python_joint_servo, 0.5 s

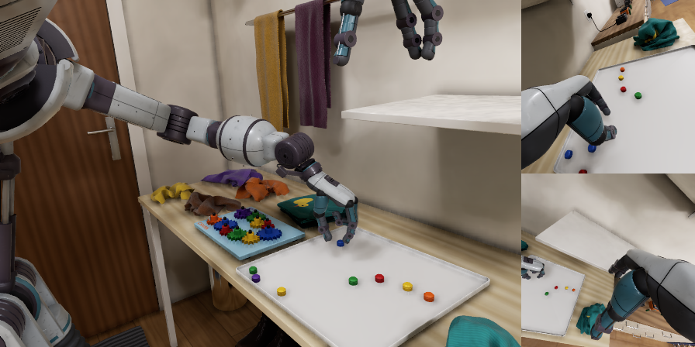R joints 127 77 -92 124 80 -80 48, 566 -352 525, 0 0 -100, 100 0 0, 119, tips 21 -14 152, 30 130 154, 6 130 155. L joints 71 33 -81 95 56 -47 19, 676 -40 76, -4 -5 -100, -67 74 -2, 14, tips 22 -33 152, 23 -81 154, 9 -54 92. Torso joints 549. Camera 165 -845 518, 35 90 -26, 92 -38 -8
right.servo_j([2.218, 1.351, -1.614, 2.168, 1.399, -1.401, 0.832])
right.gripper.move(0.119)
right.move_thumb(0.021, -0.014, 0.152)
right.move_index(0.030, 0.130, 0.154)
right.move_middle(0.006, 0.130, 0.155)
left.servo_j([1.243, 0.577, -1.422, 1.667, 0.981, -0.816, 0.327])
left.gripper.move(0.014)
left.move_thumb(0.022, -0.033, 0.152)
left.move_index(0.023, -0.081, 0.154)
left.move_middle(0.009, -0.054, 0.092)
torso.move(0.549)

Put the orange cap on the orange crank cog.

right.servo_j([2.217, 1.352, -1.614, 2.169, 1.400, -1.399, 0.832])
left.servo_j([1.235, 0.307, -1.398, 1.463, 0.792, -0.907, 0.577])
left.gripper.move(0.016)
left.move_thumb(0.022, -0.032, 0.153)
left.move_index(0.023, -0.083, 0.155)
left.move_middle(0.008, -0.054, 0.093)
